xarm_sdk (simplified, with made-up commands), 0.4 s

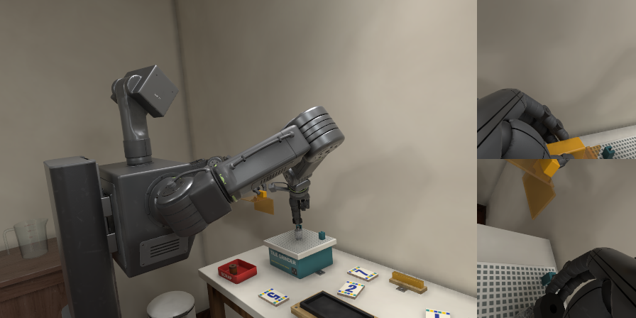R 534 -14 958, 0 0 -100, 67 74 0, 24, tips 13 20 104, 20 57 105, 5 57 105, -9 35 47, -18 35 43. L 540 180 1023, 1 -74 -67, -100 0 0, 11, tips 13 -27 104, 19 -51 105, 5 -51 105, -9 -36 47, -18 -35 43. Base. Camera -194 -845 1321, 53 84 -13, 83 -54 -10
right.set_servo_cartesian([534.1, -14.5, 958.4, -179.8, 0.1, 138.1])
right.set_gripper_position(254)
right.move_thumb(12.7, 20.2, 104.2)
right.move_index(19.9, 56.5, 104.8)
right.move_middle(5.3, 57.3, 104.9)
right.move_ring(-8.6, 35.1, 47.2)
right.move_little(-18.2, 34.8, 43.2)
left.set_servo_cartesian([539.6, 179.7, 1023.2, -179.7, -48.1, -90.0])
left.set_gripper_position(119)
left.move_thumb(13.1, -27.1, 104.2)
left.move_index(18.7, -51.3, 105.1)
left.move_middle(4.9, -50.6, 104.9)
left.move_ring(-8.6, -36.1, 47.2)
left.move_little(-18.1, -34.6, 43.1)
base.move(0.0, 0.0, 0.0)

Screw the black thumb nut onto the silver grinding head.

right.set_servo_cartesian([535.3, -15.0, 952.6, -179.8, 0.2, 138.1])
right.set_gripper_position(101)
right.move_thumb(13.1, 32.6, 101.2)
right.move_index(19.2, 51.4, 103.7)
right.move_middle(5.2, 50.9, 102.8)
right.move_ring(-8.9, 35.3, 46.9)
right.move_little(-17.7, 34.1, 43.0)
left.set_servo_cartesian([539.5, 179.7, 1023.3, -179.7, -48.0, -90.0])
left.set_gripper_position(0)
left.move_thumb(13.6, -41.0, 99.8)
left.move_index(18.5, -42.9, 101.8)
left.move_middle(4.8, -43.7, 102.1)
left.move_ring(-8.9, -35.6, 46.6)
left.move_little(-17.8, -34.6, 43.2)
base.move(0.1, -0.1, 0.0)
